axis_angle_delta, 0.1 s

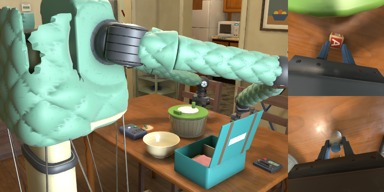R 835 -213 53, 0 1 -100, -3 -100 -1, 35. L 948 163 51, -9 -3 -100, -4 100 -3, 36. Base. Camera -487 -1027 720, 60 74 -28, 77 -63 -1

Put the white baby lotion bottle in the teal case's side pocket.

right position: 0.1 0.0 -0.1; gripper: 3.1
left position: -0.2 0.1 -0.2; rotation: 0.83 0.54 0.15 2.1; gripper: 6.5
base: 0.0 0.0 0.0
